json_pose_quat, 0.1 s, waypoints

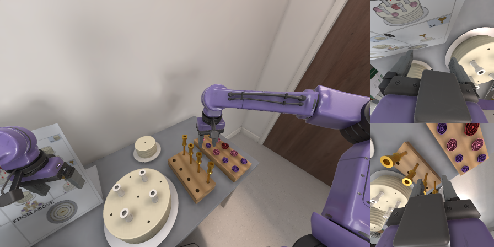R 457 -183 199, 0 1 -100, -10 -99 0, 47. L 399 338 172, 0 0 -100, 0 -100 0, 94. Base. Camera 134 -18 592, 76 -16 -63, -21 -98 0
{"right": {"position": [0.457, -0.183, 0.199], "rotation": [0.003, -0.999, 0.051, 0.002], "gripper": 0.047}, "left": {"position": [0.399, 0.338, 0.172], "rotation": [0.000, 1.000, 0.000, 0.000], "gripper": 0.094}, "base": [0.000, 0.000, 0.000]}

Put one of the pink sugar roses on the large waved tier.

{"right": {"position": [0.493, -0.247, 0.142], "rotation": [0.000, -0.999, 0.053, -0.002]}, "left": {"position": [0.400, 0.339, 0.172]}, "base": [0.001, 0.000, -0.001]}
